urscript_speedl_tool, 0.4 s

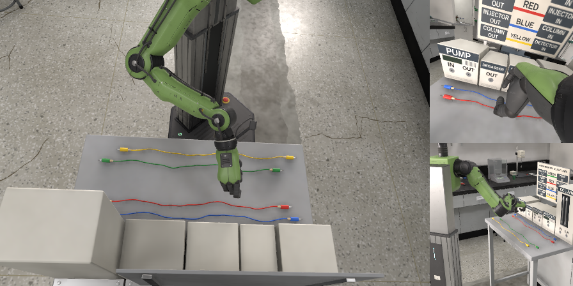R 152 900 322, 35 91 -24, -14 -20 -97, 14, tips 17 27 106, 17 68 108, 6 43 74, -10 40 66. Base. Camera 1008, 8 88 46, 100 -9 0

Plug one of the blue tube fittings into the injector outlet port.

speedl(in_tool([0.146, 0.014, 0.174, 0.14, 0.29, 0.23]), a=5)
rq_move(219)
set_thumb([0.000, 0.000, 0.000])
set_index([0.000, 0.000, 0.000])
set_middle([0.000, 0.000, 0.000])
set_ring([0.000, 0.000, 0.000])
set_base([0.000, 0.000, 0.000])
